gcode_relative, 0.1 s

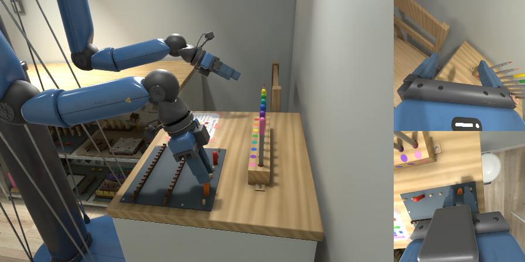R 542 -160 870, 34 0 -94, 0 -100 0, 24. L 550 310 950, 82 18 -54, 38 -88 29, 94. Base. Camera 676 -674 1273, -24 85 -48, 97 22 -9

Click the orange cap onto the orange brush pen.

T1 G91 G1 X0.2 Y0.0 Z-4.4
